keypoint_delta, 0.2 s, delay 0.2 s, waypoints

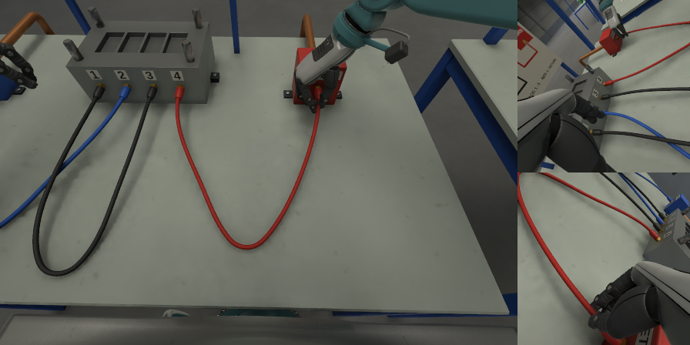R 126 368 396, 23 97 3, -97 23 1, 0, tips 17 40 124, 26 54 127, 7 52 126. L -413 255 292, 0 100 0, -78 0 -63, 96, tips 15 12 123, 21 -104 125, 4 -107 125. Base. Head 1 59. Camera 421, 0 86 52, 100 0 0

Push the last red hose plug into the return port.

R502497497499501504499501504t505543474i492475488m497478485 L501502504498498497498502497t500500500i500498499m500500500 B500501500 E500500
